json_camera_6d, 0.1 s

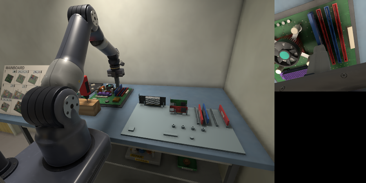R -141 -45 955, 8 90 43, 96 4 -26, 0. Base. Camera 424, -7 -90 -42
{"arm": {"position": [-0.141, -0.045, 0.955], "rotation": [0.252, -0.434, 0.865, 0.965, 0.041, -0.260], "gripper": 0.000}, "base": [0.000, 0.000, 0.000]}

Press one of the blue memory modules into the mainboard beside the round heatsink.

{"arm": {"position": [-0.141, -0.042, 0.956], "rotation": [0.252, -0.435, 0.864, 0.965, 0.041, -0.260], "gripper": 0.000}, "base": [0.000, 0.000, 0.000]}
